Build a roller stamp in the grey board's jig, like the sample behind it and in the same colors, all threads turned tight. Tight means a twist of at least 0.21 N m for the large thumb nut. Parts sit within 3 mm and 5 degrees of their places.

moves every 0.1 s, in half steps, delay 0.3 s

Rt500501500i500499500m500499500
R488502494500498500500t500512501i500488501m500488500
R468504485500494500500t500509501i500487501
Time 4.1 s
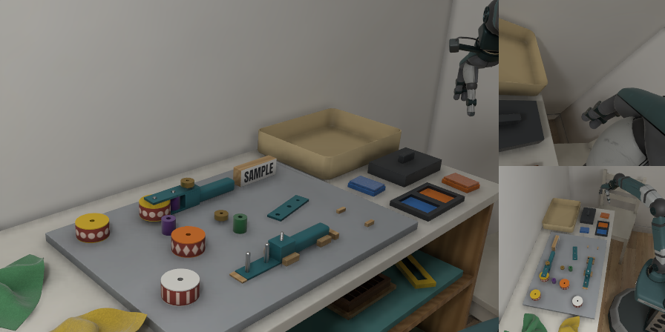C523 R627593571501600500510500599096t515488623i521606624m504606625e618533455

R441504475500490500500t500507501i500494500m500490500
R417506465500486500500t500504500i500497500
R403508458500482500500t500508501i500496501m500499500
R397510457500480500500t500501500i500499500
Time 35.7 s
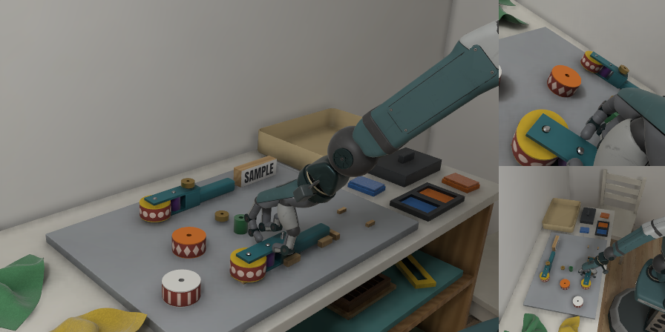C523 R518631471485598487433500574016t517525607i517567609m506545562e605524422

Rt501477502m500500506
Rt500489499m500499505
Ri501503499
Rt499497499
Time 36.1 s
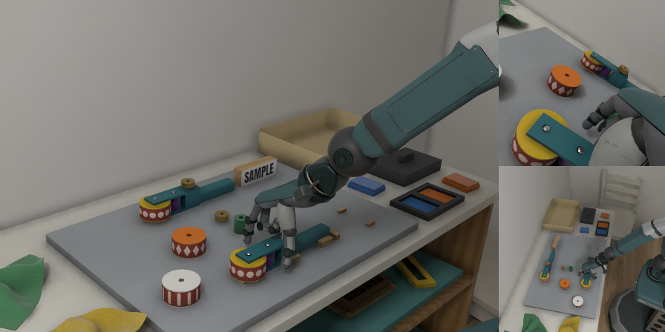C523 R518631471485598487433500574061t515496624i514600625m506545570e605524422

hold
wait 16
R500482500t500516501i500482502
R498464504502498499500t500517501i500481502
R489446520503498498500t500514501i500484501
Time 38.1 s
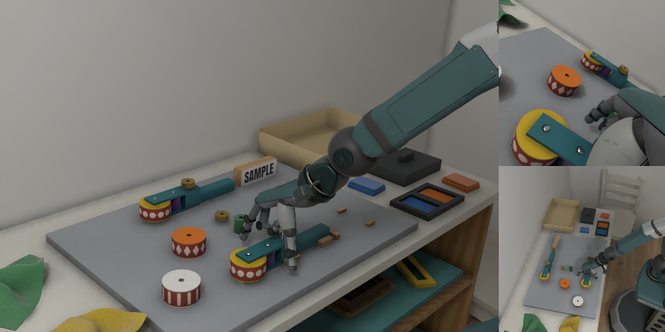C523 R518631471485598487433500574072t515488623i516605623m506544574e605524422

R477440540504496495500t500513500i500488500
R464458564507496493500t500514500i500488500
R455482579509494492500t500502500i500498500
R451498587509492492500t500507500i500494500m500500499
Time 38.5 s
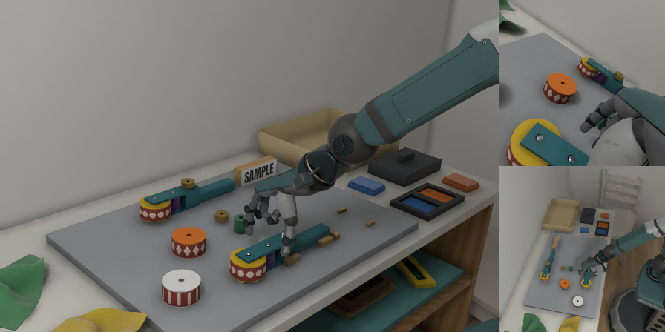C523 R517625472486598488432500574047t516503624i516587625m506544574e607524420

R450500590510490490500t500503500i500497500m500500501
R452500589512490492500t500503500m500500501
R454502588510492493500t500503500
R462516572508492494500t500507499i500491499m500500498
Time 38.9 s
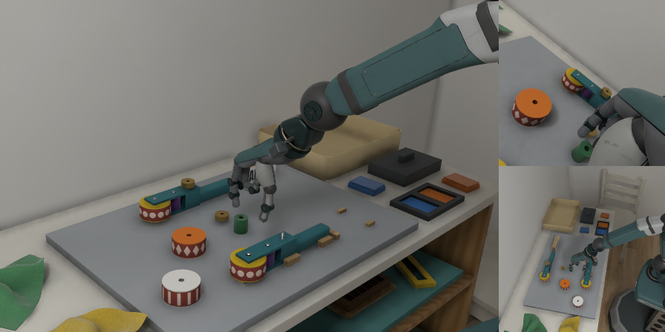C523 R509619488493599492429500571034t515512625i516579625m506544574e598525427

R473532555507494495500t500503500i500499500m500500499
R485538532
R493536515503498501500m500500501
R499522503
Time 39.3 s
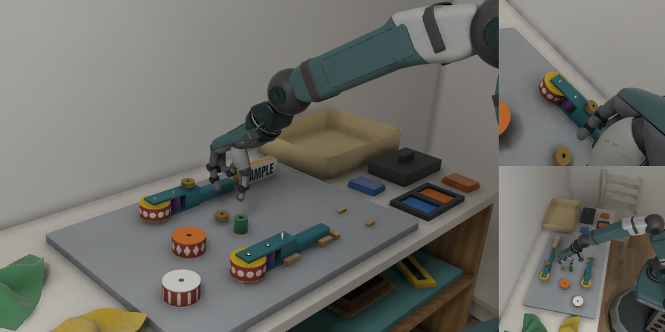C523 R499620505499600498425501566025t515518624i516573625m506544574e586531439

hold
hold
hold
R499516503t500502500i500499500
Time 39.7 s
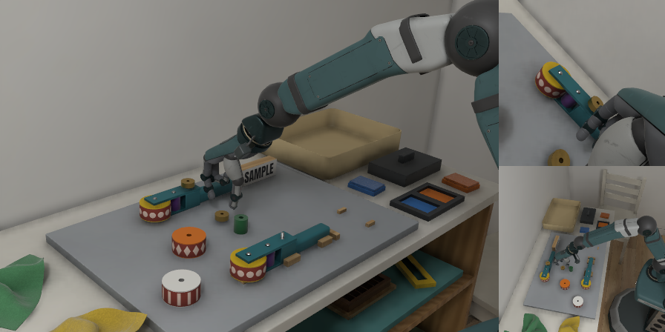C523 R497627509500600500424500564025t515519625i516574625m506544574e581534443

R499532503t500506499i500495499m500500499
R501540502t500506500i500495500m499500500
R502534499m499500500
R500520500t500503500i500497500m500500501
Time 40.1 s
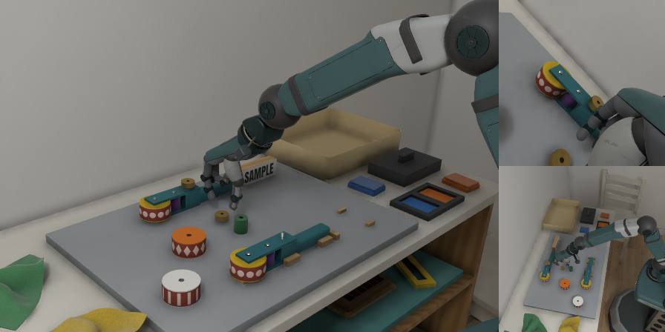C523 R497628509500600500424500564024t515519625i516574625m506544574e581534443

R500508500t500504500i500495500
Rt499504500
Rt499504500i499496500
Rt500501500i500499500
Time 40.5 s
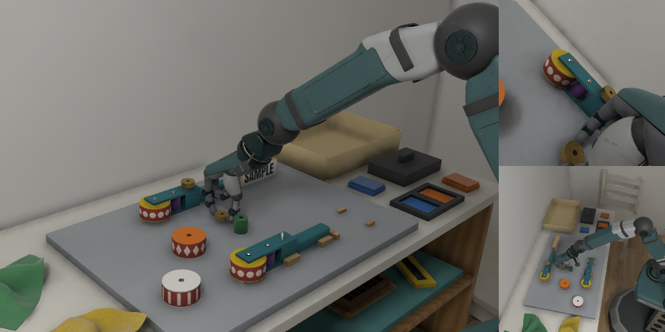C523 R497635510500600500424500565016t516525624i516570625m506543574e579536445

Rt501504499i500495499m500500499
R500496500t501508498i501491498m500500497
R500480500t501510497i501490497
R502458499m500500497
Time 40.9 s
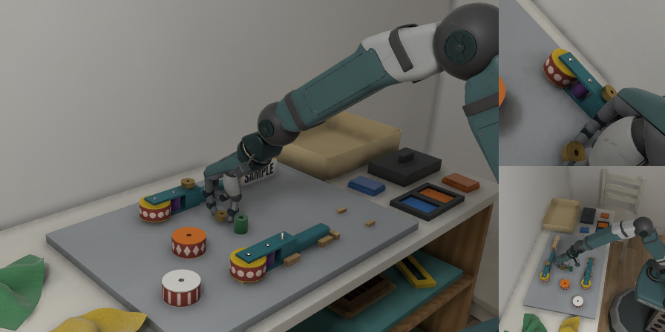C523 R497635509500600500424500565012t515528625i515567626m506543575e579536445

R507436493t501511497i502489497m500500497
R515428483m500500497
R527442469m500500497
R538466457500498500500
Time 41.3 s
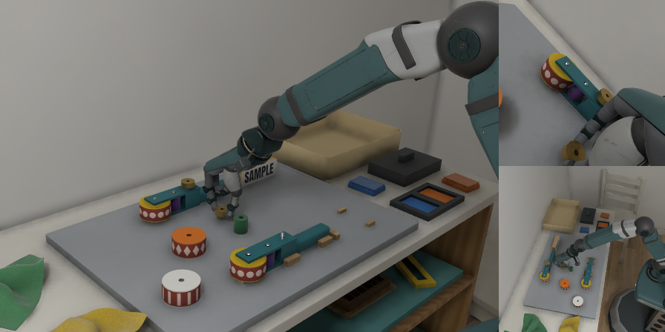C523 R497631509500600500424500565010t515529624i515565625m506544572e580535444

R543486449m500500497
R543494449499496498500
R543496449i501490497m500500497
R544498448
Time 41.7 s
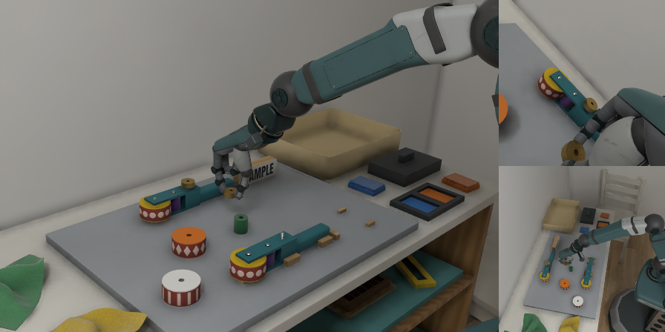C523 R502620504500600500423499564010t515529624i516565625m506544568e589530437

R544498448500498500500
R544496448500496500500m500501498
R543496449499496498500
R541496450499496498500
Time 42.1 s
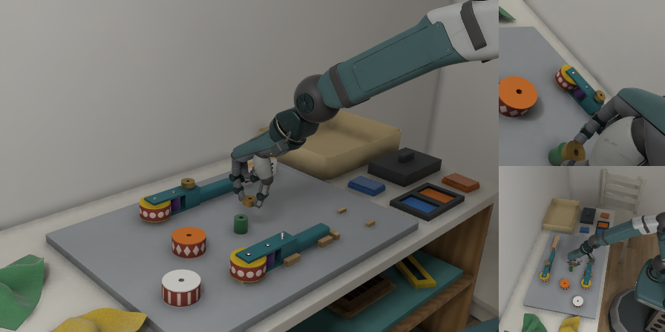C523 R511619493500600500422500563010t515529624i516565625m506544565e598526429

R537498455
R531498464
R517498479499498498500
hold
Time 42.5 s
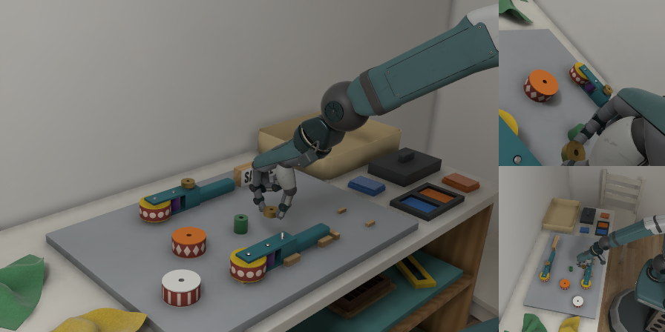C523 R520618482500600500420500561011t515529624i516565625m506545563e607524421

hold
R500500500
hold
R500504500
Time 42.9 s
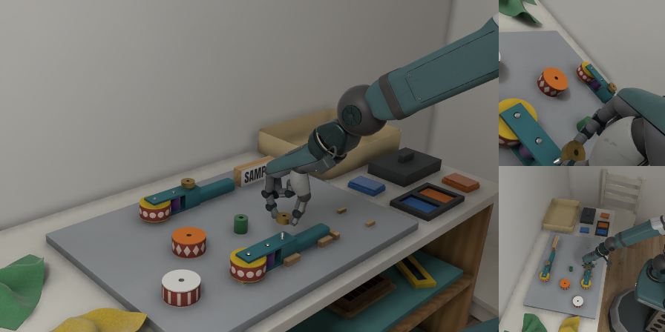C523 R525618477500600500420500559011t515529624i516565625m506545563e612523417

R500510500
R500512500
R500512500
R500512500
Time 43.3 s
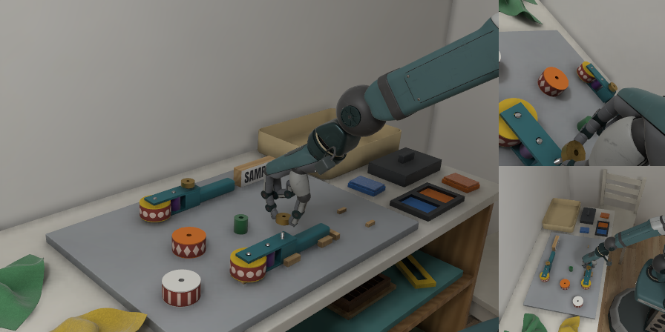C523 R525619477500600500420500559011t515529624i516565625m506545563e612523417

R500512500
R500510500
R500510500
R500512500
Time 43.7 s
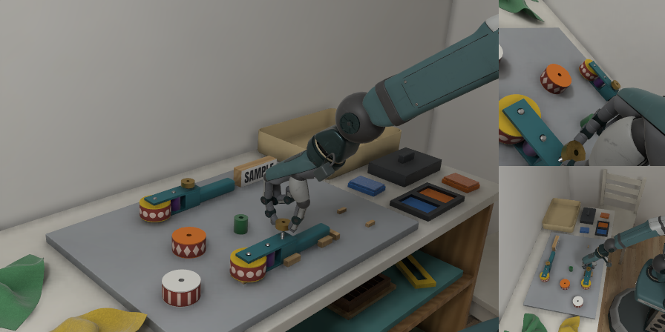C523 R525621477500600500420500559011t515529624i516565625m506545563e611523418

R500512500
R500512500
R500510500
R500508500
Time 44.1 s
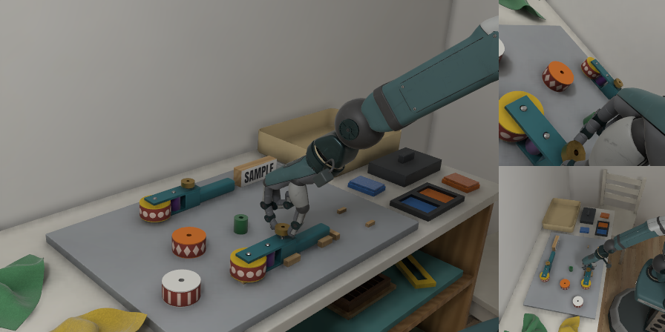C523 R524624477500600500420500559011t515529624i516565625m506545563e610523419

R500500500
hold
hold
hold
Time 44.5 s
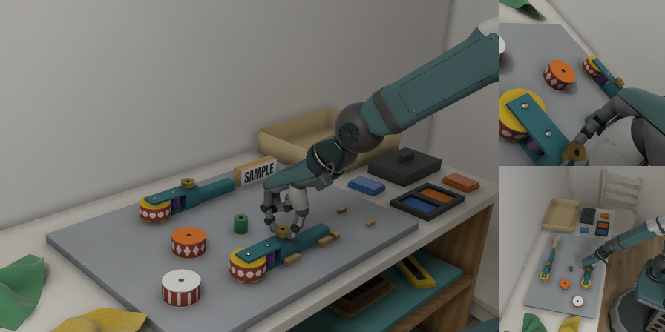C523 R524625477500600500420500559011t515529624i516565625m506545563e609523419

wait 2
Rt501508498i501492498m500500501
Rt500498500i500502500m500500502
Rt499495500i501505500m500500503
Rt495497500i505503500
Rt489501500i511499500m500500502
Rt486506500i514495500m500500502
Rt487507500i511493500
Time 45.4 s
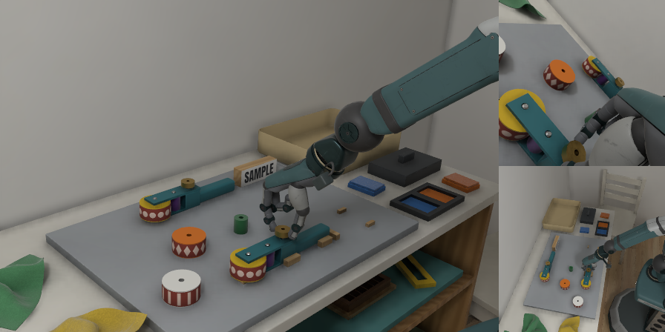C523 R525625477500600500420500559014t515527624i516567625m506545565e609523419

Rt496508500i504492500m500500502
Rt504510499i497490498
Rt509512499i493488497
Rt510508499i494492497
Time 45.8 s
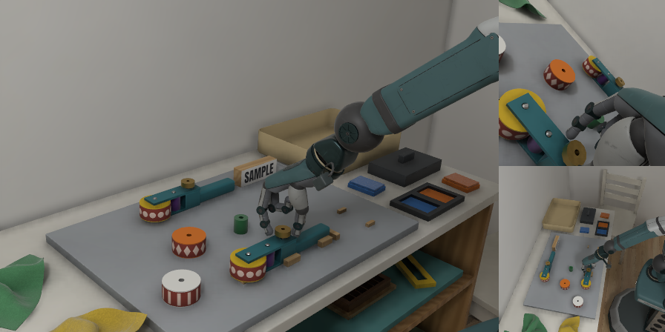C523 R524625477500600500420500559010t500529624i531564625m506545567e609523419

Rt510507499
Rt511507499i495493497m500500501
Ri494493497
Rt512508498i493493497
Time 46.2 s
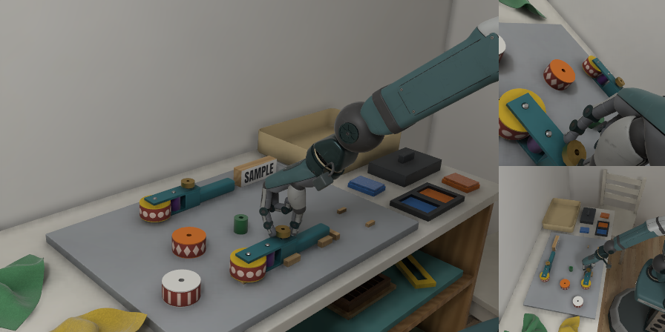C523 R525625477500600500420500559002t501535624i529558625m506545568e609523419

Rt513509497i493492496
R501500502t513510496i494491496
Rt512511496i495490496
Ri497489497
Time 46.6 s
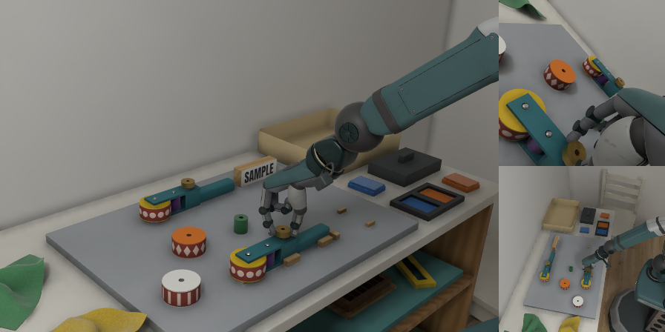C523 R524625477500600500420500559006t505532625i524562625m506545569e609523419

Rt504501500i497501500
Rt503498500i499503500
Rt502496500i499504500
Rt498497500i502503500
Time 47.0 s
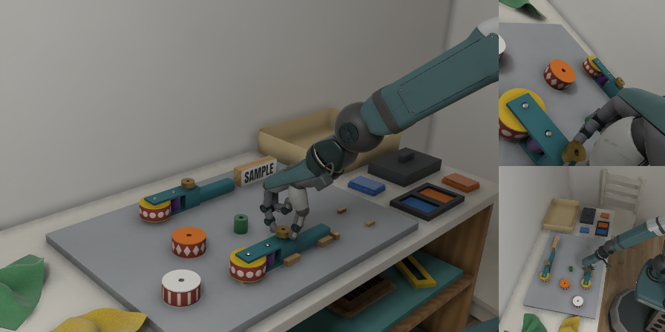C523 R525625477500600500420500559012t514528624i516564625m506545569e609523419

Rt491500500i509501500
Rt485505500i514496500
Rt484508499i514493499
Rt491509499i508492499
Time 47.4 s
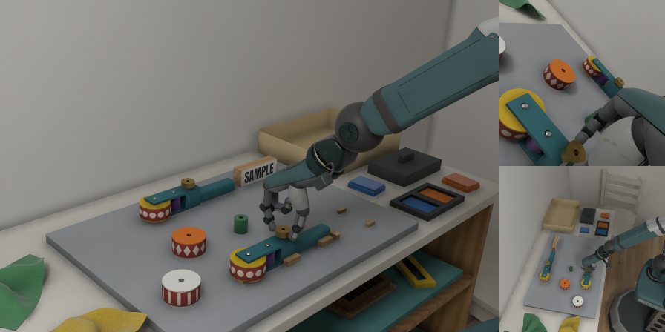C523 R525625477500600500420500559017t516525625i515568625m506545569e609523419

Rt501510500i500491499
Rt508511499i494489498
Rt510511499i493489497
Rt511507499i495492497
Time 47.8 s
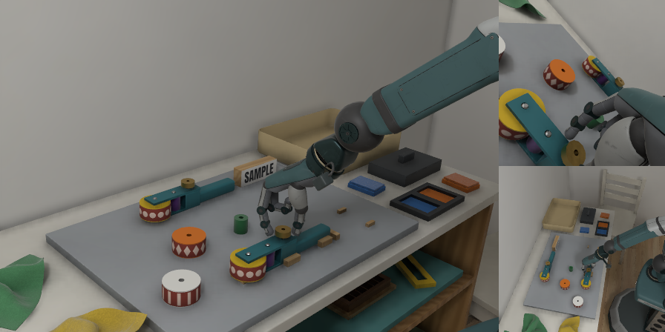C523 R525625477500600500420500559007t499531624i531562625m506545569e609523419

Ri495492497
Rt511507499i494493497
Rt512508498i493493497
Rt513509497i493492496
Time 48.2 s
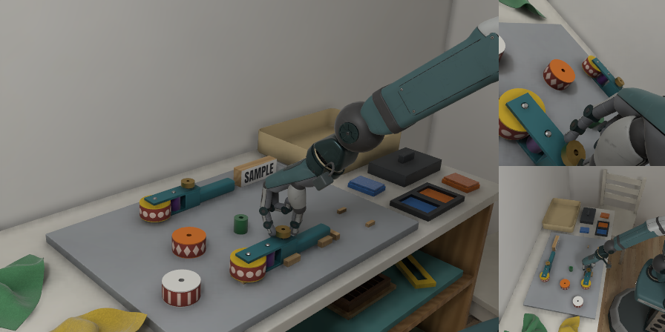C523 R525625477500600500420500560003t501534624i529559625m506545569e609523419

Rt513510497i494491497
Rt513511496i495490496
Rt511513496i496489496
Rt510514496
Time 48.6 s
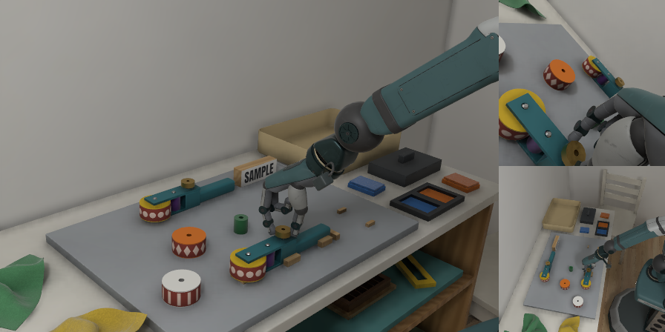C523 R524625477500600500420500559008t506530625i523562625m506545569e609523419

Rt505500500i498502500
Rt503497500i499505500
Rt500497500i500504500
Rt494499500i506502500
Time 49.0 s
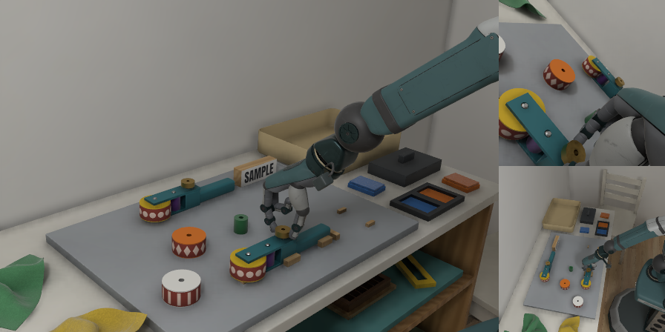C523 R525625477500600500420500559012t514527625i516565625m506545569e609523419

Rt487503500i512498500
Rt484507500i515493500
Rt489508499i511492499
Rt497509499i503491499
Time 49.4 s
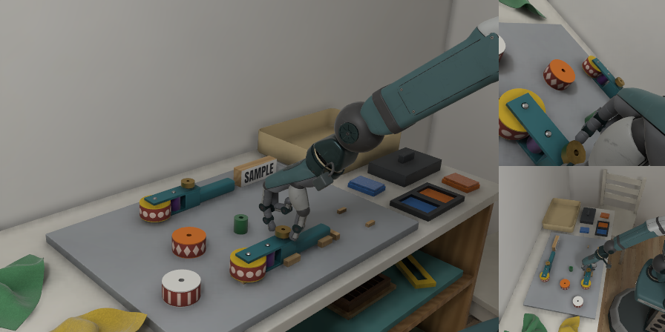C523 R525625477500600500420500559017t514525625i517569625m506545569e609523419

Rt505511499i496490498
Rt509512499i493488497
Rt511508500i495492498
Rt511507499i495492497
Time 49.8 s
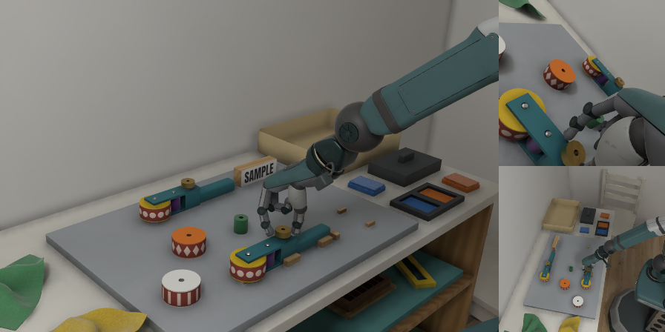C523 R525625477500600500420500559005t499532624i531561625m506545569e609523419

Rt511507499i494493497
Rt511508498
Rt512509497i494492496
Rt512510497i493492497
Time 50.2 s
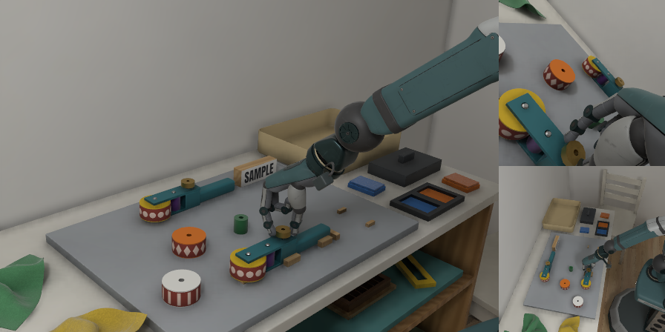C523 R525625477500600500420500559003t502533625i528559625m506545569e609523419

Rt512511496i493491496
Rt511512496i494490496
Rt509513496
Rt504500500i498501500
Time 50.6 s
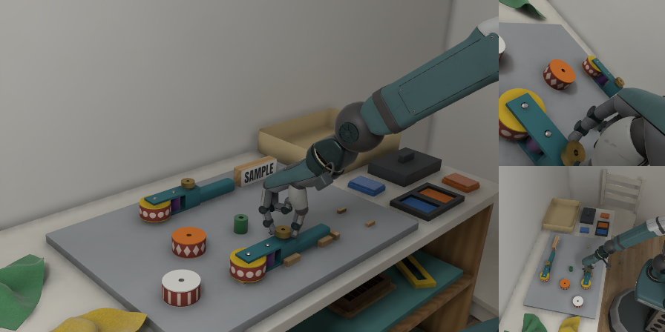C523 R525625477500600500420500559009t508530625i522562625m506545569e609523419

Rt502497499i499504500
Rt501496499i499505500
Rt497497500i504503500
Rt490500500i510500500
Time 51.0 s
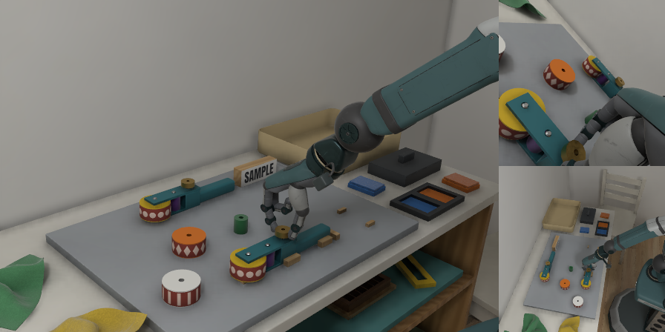C523 R525625477500600500420500559012t515528625i515565625m506545569e609523419

Rt485505500i515495500
Rt485508500i513493500
Rt493509500i506492500
Rt502511500i498490499
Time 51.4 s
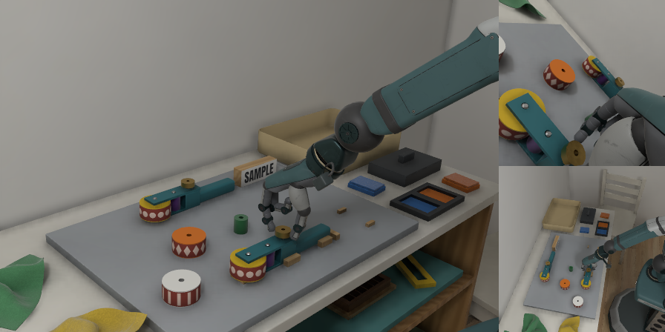C523 R525625477500600500420500559017t512524624i519569625m506545569e609523419

Rt509512499i494488497
Rt511508499i494491497
hold
Rt510506499i495493497
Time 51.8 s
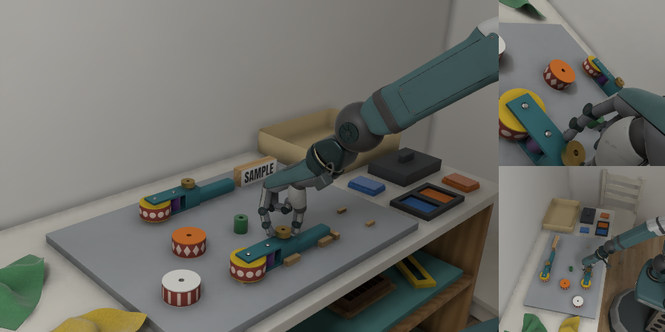C523 R525625477500600500420500559003t500534624i530559625m506545569e609523419

Rt511507499i495493497
Rt512508498i494493497
Rt513508497i493493496
Rt513509497i493492496
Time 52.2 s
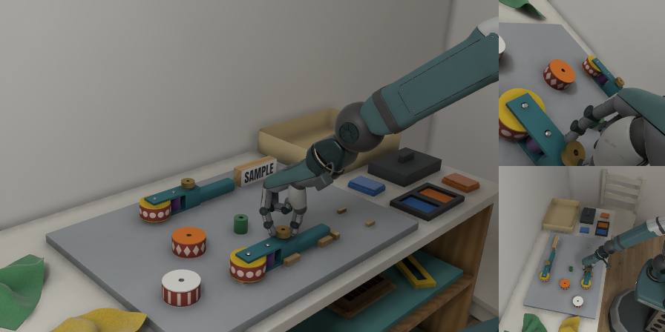C523 R525625477500600500420500559003t502534624i528559625m506545569e609523419

Rt512511497i494491497
Rt510512497i496490497
Rt506500500i497501500
Rt504498500i498503500
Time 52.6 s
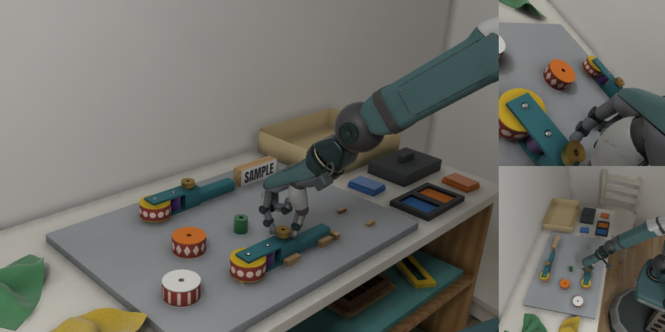C523 R525625477500600500420500559009t509529624i521563625m506545569e609523419

Rt503496499i499505500
Rt499497499i501504499
Rt492499500i507501500
Rt486504500i513497500
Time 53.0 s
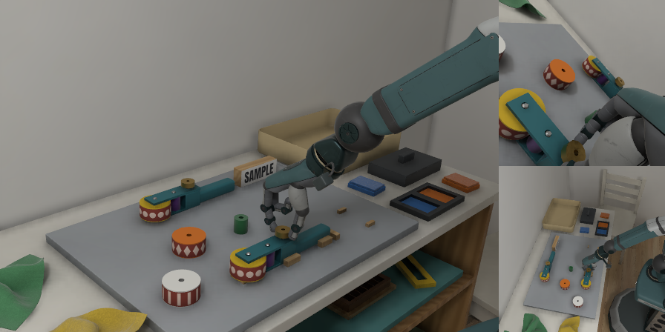C523 R525625477500600500420500559013t515527625i515566625m506545569e609523419

Rt484508500i515493500
Rt490509500i510492500
Rt499509500i502491499
Rt507511499i495489498
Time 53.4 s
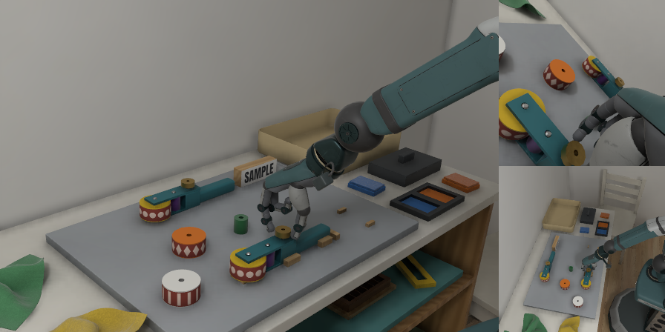C523 R525625477500600500420500559016t509525624i522568625m506545569e609523419

Rt510512499i493488497
R500500500t510507499i494492497
Rt510507499
Rt511507499i494493497
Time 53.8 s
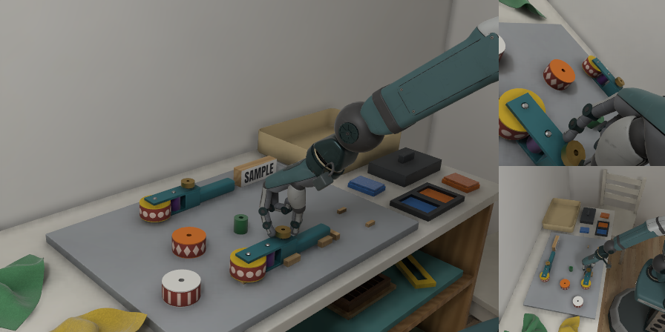C523 R525625477500600500420500559002t501534625i530558625m506545569e609523419

Rt512507498i494493497
Rt512508497i493493496
Rt513509496i493492496
Rt513511497i494491497
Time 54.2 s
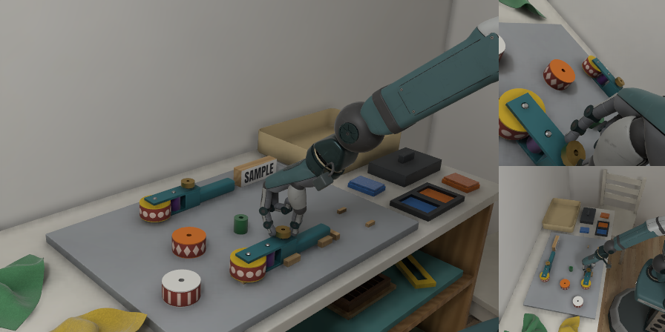C523 R525625477500600500420500559004t503533625i527559625m506545569e609523419

Ri496490497
Rt509513497i498489497
Rt504500500i498501500
Rt503497500i498504500
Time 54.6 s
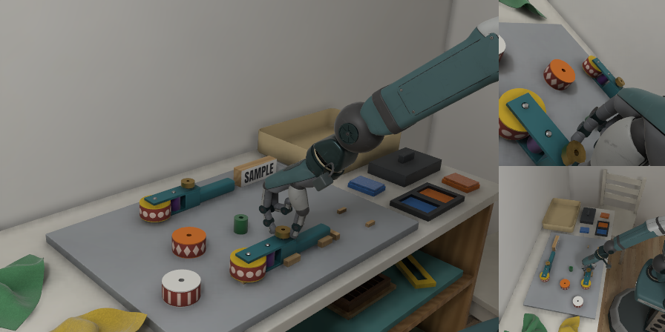C523 R525625477500600500420500559011t510528624i519564625m506545569e609523419

Rt501497499i499504499
Rt495498499i504503499
Rt488501500i511499500
Rt484506500i515495500
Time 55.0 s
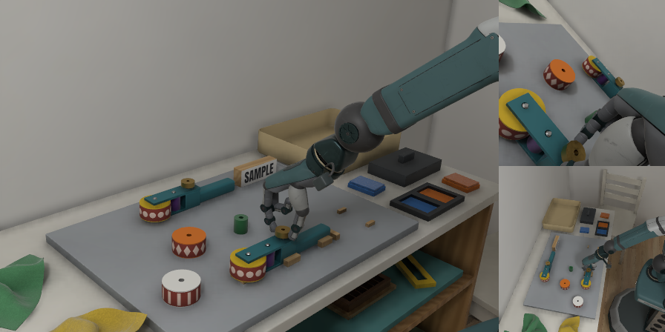C523 R525625477500600500420500559014t516527625i515567625m506545569e609523419

Rt487508500i513492500
Rt495509500i505492500
Rt504511499i497490498
Rt509512499i493488497
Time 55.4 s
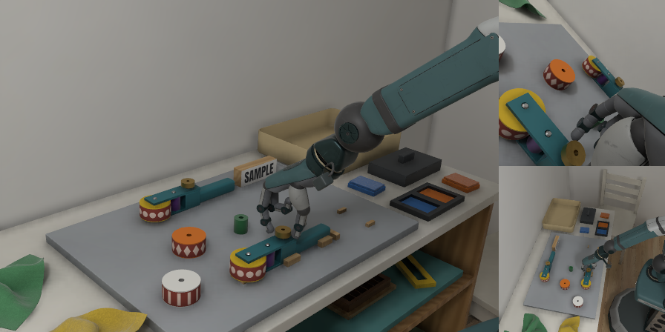C523 R525625477500600500420500559014t505526625i526567625m506545569e609523419

Rt511508500i494491498
Rt511507499
Ri495492497
Rt511508498i494493496
